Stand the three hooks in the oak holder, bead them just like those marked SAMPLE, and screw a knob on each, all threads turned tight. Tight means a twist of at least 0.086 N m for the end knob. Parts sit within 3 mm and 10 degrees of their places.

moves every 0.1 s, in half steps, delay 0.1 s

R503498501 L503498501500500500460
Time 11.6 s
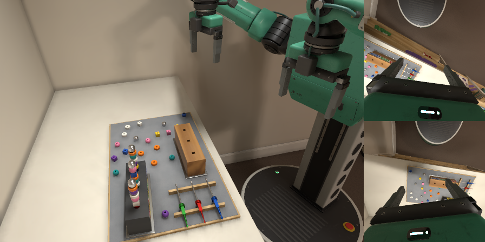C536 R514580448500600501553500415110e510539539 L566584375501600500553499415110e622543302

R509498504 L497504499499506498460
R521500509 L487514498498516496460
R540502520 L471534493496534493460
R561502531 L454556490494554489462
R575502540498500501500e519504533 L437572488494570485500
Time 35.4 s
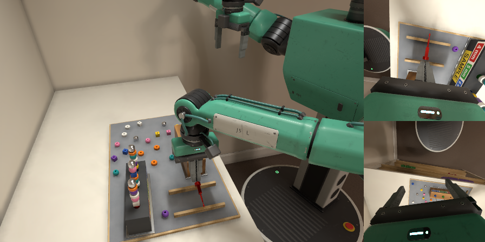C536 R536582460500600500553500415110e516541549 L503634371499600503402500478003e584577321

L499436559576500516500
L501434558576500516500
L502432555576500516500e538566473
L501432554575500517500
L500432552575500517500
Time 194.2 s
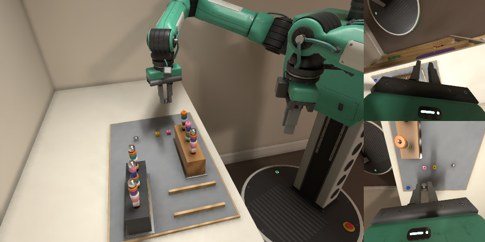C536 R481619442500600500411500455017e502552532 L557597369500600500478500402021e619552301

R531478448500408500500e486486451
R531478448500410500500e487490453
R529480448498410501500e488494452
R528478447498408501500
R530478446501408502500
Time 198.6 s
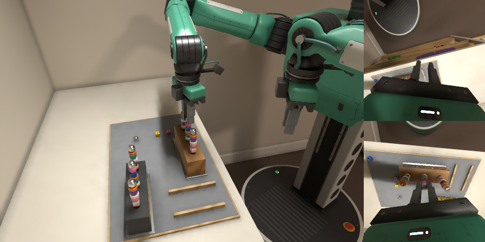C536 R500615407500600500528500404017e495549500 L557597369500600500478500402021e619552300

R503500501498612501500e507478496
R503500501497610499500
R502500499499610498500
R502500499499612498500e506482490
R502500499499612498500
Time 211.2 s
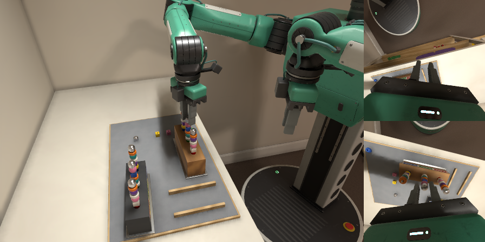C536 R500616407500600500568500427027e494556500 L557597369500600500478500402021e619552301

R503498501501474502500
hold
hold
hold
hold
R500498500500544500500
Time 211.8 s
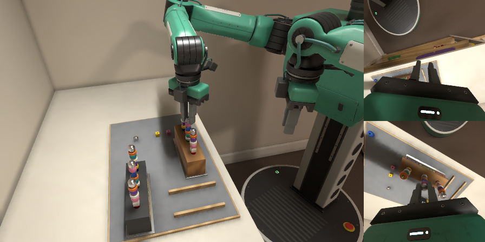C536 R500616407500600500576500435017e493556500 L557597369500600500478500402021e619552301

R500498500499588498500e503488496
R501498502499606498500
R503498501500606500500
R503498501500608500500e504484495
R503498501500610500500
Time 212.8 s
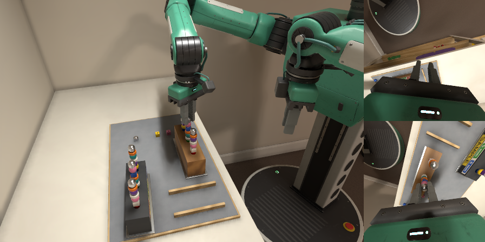C536 R500616407500600500416500445017e496548499 L557597369500600500478500402021e619552301

R501498502499610498500
R503498501499608498500e507480492
R503498501500608500500
R503498501500606500500
R503498501499608498500e508480494
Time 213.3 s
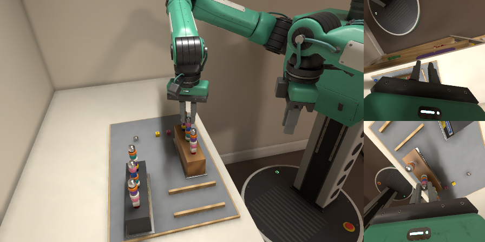C536 R500616407500600500408500540017e497543499 L557597369500600500478500402021e619552301

R503498501499608498500
R503498501500608500500
R503498501500608500500e509476491
R503498501499608498500
R503498501499608498500
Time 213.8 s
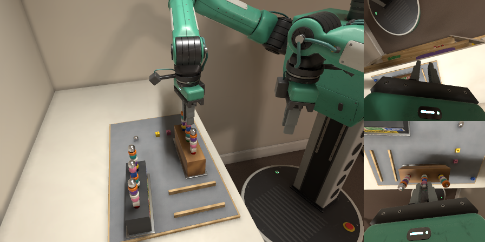C536 R500616407500600500472500596017e500537497 L557597369500600500478500402021e619552301

R503498501499608498500e514474488
R503498501500608500500
R503498501500608500500
R502498499499608498500
R502498499499602498500
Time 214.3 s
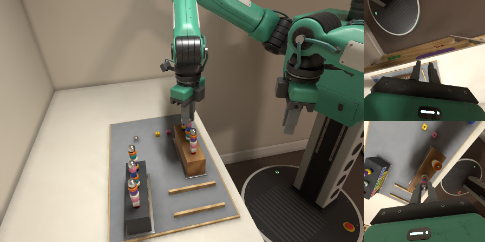C536 R500616407500600500572500570017e504529495 L557597369500600500478500402021e619552301

R501498502500564500500
R503498501500526500500
hold
hold
R501498502500498500510
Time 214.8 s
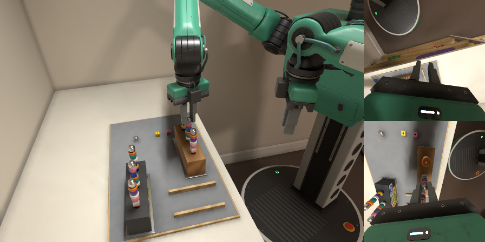C536 R500616407500600500589500546017e505527494 L557597369500600500478500402021e619552301

R501498502500500500509
R503498501500492500500
R503498501500456500500e493510499
R501498502500418500500
R501498502501396502500
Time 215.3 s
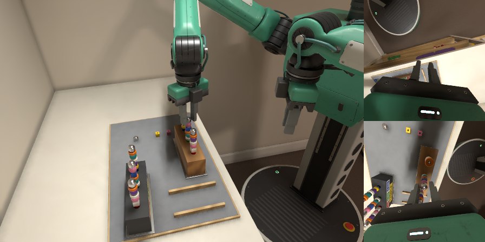C536 R500616407500600500571500571026e504528495 L557597369500600500478500402021e619552300

R501498502501394502500
R503498501500392500500
R501498502500392500500e486530507
R501498502498392501500
R503498501499394503500
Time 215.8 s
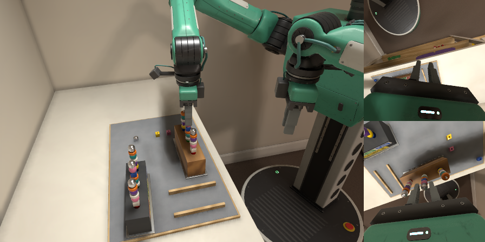C536 R500616407500600500491500600026e501535497 L557597369500600500478500402021e619552300

R503500501501392502500e488526502
R501500502501392502500
R501498502500394500500
R501498502500392500500e491524500
R501498502501392502500
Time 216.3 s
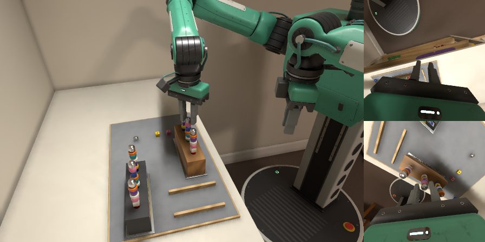C536 R500616407500600500408500539026e497543499 L557597369500600500478500402021e619552300

R502498499501392502500
R503498501500394500500e493522499
R503500501500392500500
R501498502500392500500
R501498502501392502500e493520499
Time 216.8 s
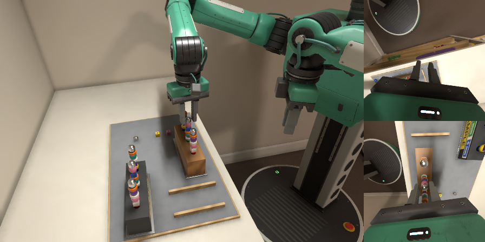C536 R500616407500600500416500445026e496548500 L557597369500600500478500402021e619552301

R501498502501392502500
R503500501500392500500
R503500501500392500500e495518498
R502498499500392500500
R503498501501392502500
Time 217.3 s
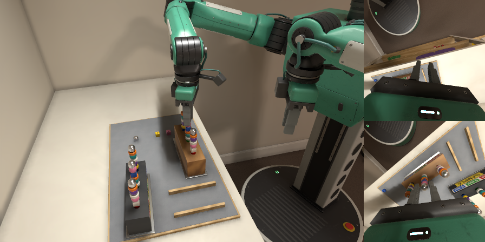C536 R500616407500600500499500400026e494553500 L557597369500600500478500402021e619552300

R501498502501394502500e496516497
R501498502500392500500
R503498501500396500500
R503500501501420502500e496510497
R503498501501448502474
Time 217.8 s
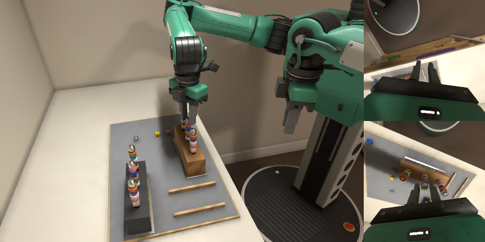C536 R500616407500600500578500437026e493557500 L557597369500600500478500402021e619552301

R502498499500476500500
R501498502500492500500
R501498502
hold
hold
R503498501500542500500
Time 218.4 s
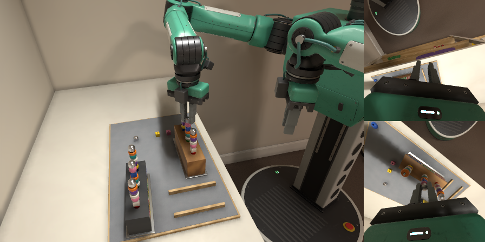C536 R500616407500600500584500446017e493557500 L557597369500600500478500402021e619552300

R503498501500586500500e503488496
R503498501500604500500
R501498502499604498500
R501498502499606498500e504486498
R501498502499608498500
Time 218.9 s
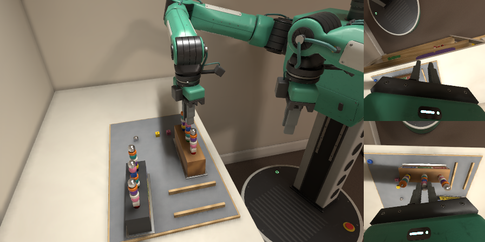C536 R500616407500600500533500405017e494554500 L557597369500600500478500402021e619552300

R502498499500606500500
R503498501500606500500e504484495
R503498501500606500500
R503498501500606500500
R503498501499606498500e504484495
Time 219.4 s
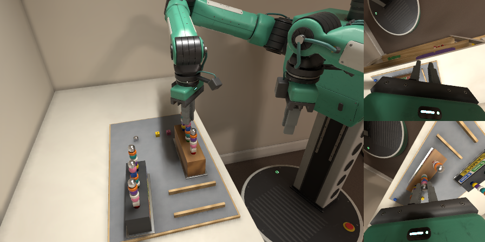C536 R500616407500600500434500425017e495549499 L557597369500600500478500402021e619552301

R503498501497608499500
R503498501500608500500
R501498502500604500500e507482492
R501498502499606498500
R503498501499606498500
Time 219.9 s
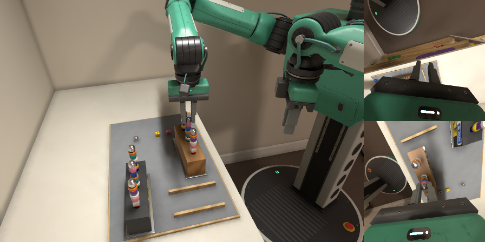C536 R500616407500600500401500512017e497544499 L557597369500600500478500402021e619552301

R503498501500604500500e507478492
R503498501500604500500
R503498501499606498500
R503498501499606498500e511476490
R502498499499606498500
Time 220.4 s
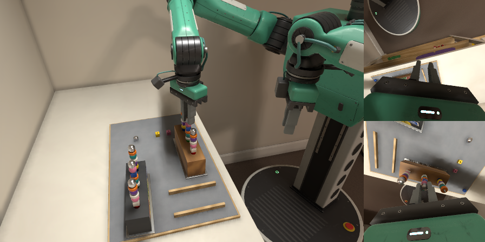C536 R500616407500600500454500589017e499538498 L557597369500600500478500402021e619552301

R503498501500604500500
R503498501500608500500
R503498501500602500500e511476487
R503498501499568498500
R503498501500536500500
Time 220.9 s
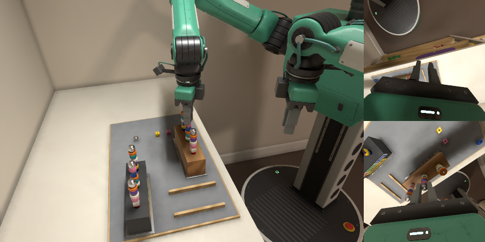C536 R500616407500600500541500591016e502532496 L557597369500600500478500402021e619552301

R503498501500518500500
R502498499500514500500
R502498499500512500500
R503498501500512500500
hold
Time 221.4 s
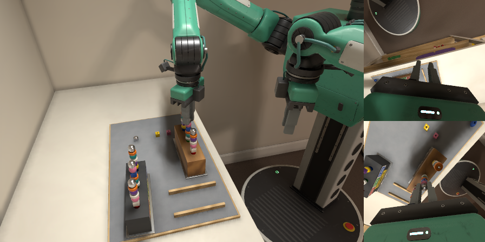C536 R500616407500600501555500584016e503531495 L557597369500600500478500402021e619552301

R503498501498504501500
hold
hold
R503498501500476500500
R503498501500454500500
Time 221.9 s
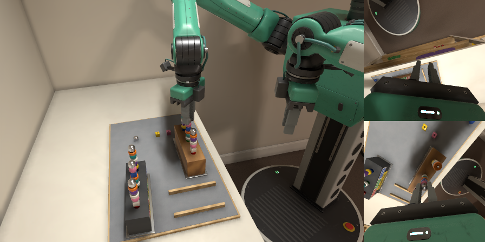C536 R500616407500600500557500582016e503531496 L557597369500600500478500402021e619552301

R503498501500464500500
R501498502500486500514
hold
hold
hold
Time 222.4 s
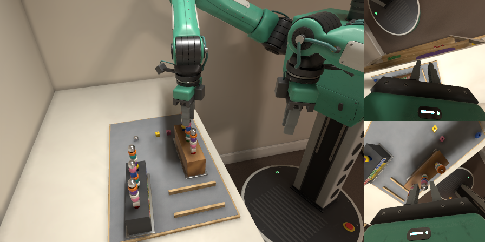C536 R500616407500600500537500593030e502533496 L557597369500600500478500402021e619552300

R502496499
R500484500
R497470504500494500500
R480464513500470500500e501498515
R459472521500444500500e494512523
R443500530500426500500e485534528
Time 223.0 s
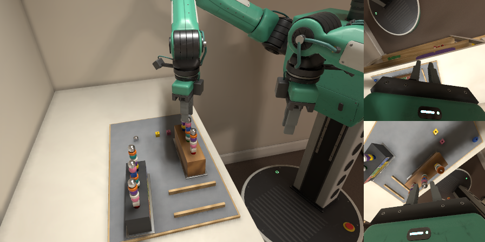C536 R497610409500600500523500597030e502533500 L557597369500600500478500402021e619552300

R434528534500416500500e480550526
R433540535501412502500e479554525
R432540534499410503500e481552524
R433540535499410503500e483548520
R433540535501410502500e486546516
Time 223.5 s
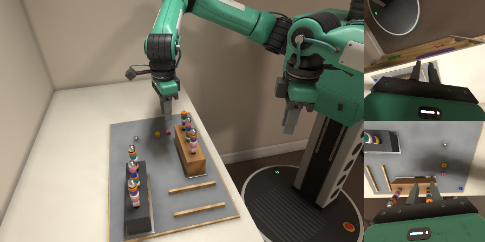C536 R479618417500600500449500586030e497545507 L557597369500600500478500402021e619552300

R434542534501410502500e488544511
R434540533501412502500
R434540533501410502500
R434542534501412502500
R440554532501420502500
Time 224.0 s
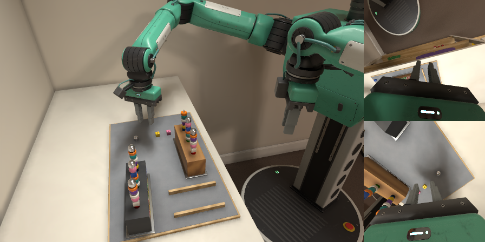C536 R461629425500600500403500522030e494556510 L557597369500600500478500402021e619552301

R449562527498432501500
R472556515500458500500
R491540505501484502500e496514488
R502520499
hold
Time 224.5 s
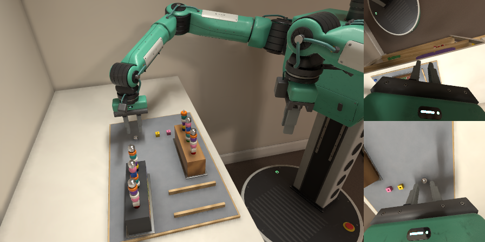C536 R452643430500600500402500482030e493563510 L557597369500600500478500402021e619552301

hold
hold
R502512499
R504528498
R504536498500498500500
